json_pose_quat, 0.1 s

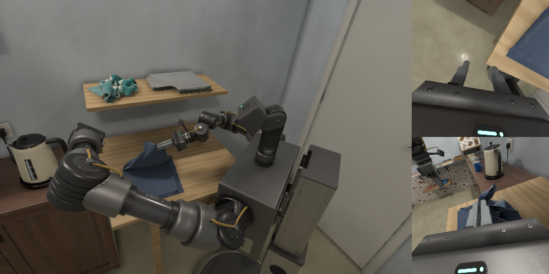R 532 -26 1003, 66 69 -28, 72 -69 0, 5. L 561 324 949, 0 0 -100, -34 -94 0, 50. Base. Camera -48 624 1623, 39 -75 -54, -86 -50 7
{"right": {"position": [0.532, -0.026, 1.003], "rotation": [0.236, -0.737, -0.314, -0.551], "gripper": 0.005}, "left": {"position": [0.561, 0.324, 0.949], "rotation": [0.001, -0.985, 0.171, -0.001], "gripper": 0.050}, "base": [0.000, 0.000, 0.000]}

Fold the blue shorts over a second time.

{"right": {"position": [0.513, -0.012, 1.000], "rotation": [0.247, -0.729, -0.325, -0.549], "gripper": 0.001}}
